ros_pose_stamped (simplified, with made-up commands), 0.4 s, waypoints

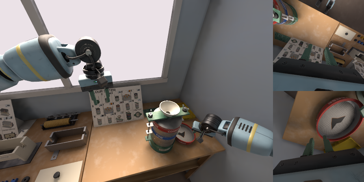R 480 -415 85, 31 -16 -94, 47 88 0, 30. L 424 154 422, 0 1 -100, -38 93 1, 42. Base. Camera 104 1 697, 82 1 -57, 1 -100 0
right_pose: {position: {x: 0.4802, y: -0.4153, z: 0.0848}, orientation: {x: 0.237, y: 0.955, z: -0.041, w: 0.171}}
right_gripper: {position: 0.0303}
left_pose: {position: {x: 0.4239, y: 0.1545, z: 0.4219}, orientation: {x: 0.193, y: -0.981, z: -0.003, w: 0.002}}
left_gripper: {position: 0.0423}
base: {forward: 0.0000, left: 0.0000, turn_left: 0.000}

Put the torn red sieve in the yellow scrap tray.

right_pose: {position: {x: 0.4794, y: -0.4153, z: 0.0324}, orientation: {x: 0.236, y: 0.956, z: -0.041, w: 0.170}}
left_pose: {position: {x: 0.4237, y: 0.1544, z: 0.4220}, orientation: {x: 0.192, y: -0.981, z: -0.004, w: 0.002}}
base: {forward: -0.0001, left: 0.0001, turn_left: 0.000}
